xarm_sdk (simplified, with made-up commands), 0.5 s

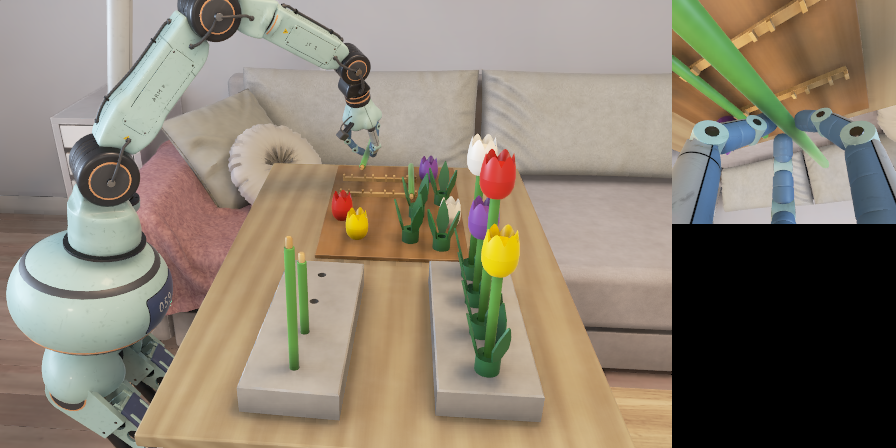R 485 377 117, 17 34 -92, -53 82 20, 15, tips 0 -15 146, 16 10 147, -12 6 145. Base. Camera 533 -1145 665, -8 89 -45, 100 8 -1
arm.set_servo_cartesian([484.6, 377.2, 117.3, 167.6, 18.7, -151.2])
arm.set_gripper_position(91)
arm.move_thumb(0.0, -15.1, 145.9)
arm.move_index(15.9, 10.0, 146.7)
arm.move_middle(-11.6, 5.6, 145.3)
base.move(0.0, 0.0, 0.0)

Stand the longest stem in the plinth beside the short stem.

arm.set_servo_cartesian([478.3, 328.4, 152.4, 171.7, 18.3, -148.9])
arm.set_gripper_position(1)
arm.move_thumb(0.0, -12.9, 145.4)
arm.move_index(10.9, 5.0, 144.7)
arm.move_middle(-9.6, 7.6, 145.3)
base.move(-0.2, 0.1, 0.0)
